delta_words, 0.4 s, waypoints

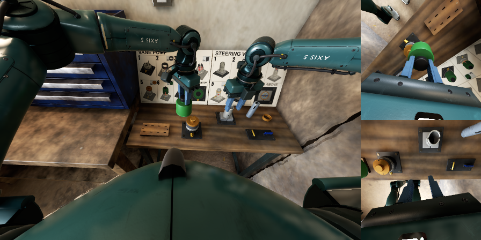R 212 343 345, 0 100 0, 99 0 17, 38. L 16 327 380, 0 100 0, -54 0 84, 33. Base. Head -3 51. Camera 529, 0 77 63, 100 0 0

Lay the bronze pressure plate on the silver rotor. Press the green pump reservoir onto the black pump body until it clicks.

R right 62 down 1 near 6 cw 7 L right 42 down 21 near 16 tipaway 0 close 9
